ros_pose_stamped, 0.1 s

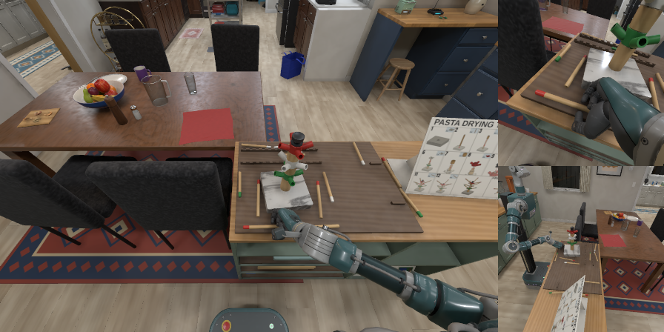R 395 -84 10, 2 43 -90, 100 -1 2, 10, tips 17 28 107, 18 64 108, 6 43 71, -10 41 61, -22 40 56. Base. Head 0 50. Camera 128 -4 668, 64 0 -77, 0 -100 0
pose: {position: {x: 0.3946, y: -0.0843, z: 0.0101}, orientation: {x: -0.690, y: -0.690, z: -0.164, w: 0.147}}
gripper: {position: 0.0105}
thumb: {thumb_x: 0.0175, thumb_y: 0.0281, thumb_z: 0.1066}
index: {index_x: 0.0177, index_y: 0.0641, index_z: 0.1077}
middle: {middle_x: 0.0064, middle_y: 0.0430, middle_z: 0.0709}
ring: {ring_x: -0.0099, ring_y: 0.0411, ring_z: 0.0607}
little: {little_x: -0.0219, little_y: 0.0403, little_z: 0.0559}
base: {forward: 0.0000, left: 0.0000, turn_left: 0.000}
head: {pan: -0.001, tilt: 0.873}

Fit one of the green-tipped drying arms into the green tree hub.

pose: {position: {x: 0.3987, y: -0.0829, z: 0.0212}, orientation: {x: -0.683, y: -0.697, z: -0.164, w: 0.141}}
gripper: {position: 0.0115}
thumb: {thumb_x: 0.0175, thumb_y: 0.0283, thumb_z: 0.1065}
index: {index_x: 0.0176, index_y: 0.0661, index_z: 0.1079}
middle: {middle_x: 0.0064, middle_y: 0.0432, middle_z: 0.0727}
ring: {ring_x: -0.0099, ring_y: 0.0390, ring_z: 0.0632}
little: {little_x: -0.0219, little_y: 0.0406, little_z: 0.0573}
base: {forward: 0.0001, left: -0.0001, turn_left: 0.000}
head: {pan: -0.003, tilt: 0.872}
